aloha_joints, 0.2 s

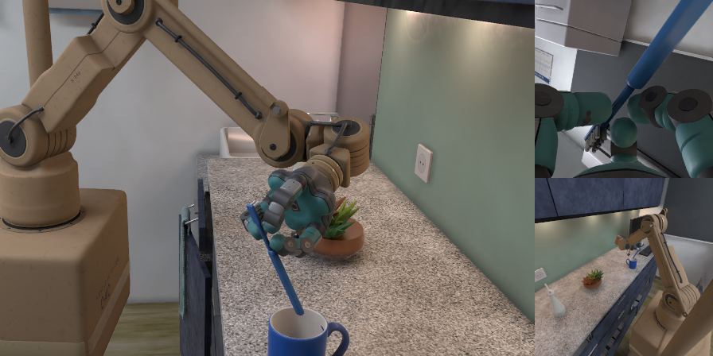R joints 22 44 126 -69 102 19, 491 -406 1109, -54 -77 -35, 74 -63 24, 14, tips 0 -21 109, 13 7 111, -14 8 109. Torso joints 127. Camera 469 -1083 1420, 2 95 -33, 100 -1 5
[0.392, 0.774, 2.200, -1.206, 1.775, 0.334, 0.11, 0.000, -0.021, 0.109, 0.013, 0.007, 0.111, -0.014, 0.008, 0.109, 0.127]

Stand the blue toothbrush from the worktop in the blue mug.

[0.380, 0.855, 2.275, -1.223, 1.785, 0.342, 0.00, 0.000, -0.019, 0.107, 0.008, 0.005, 0.107, -0.012, 0.007, 0.107, 0.127]
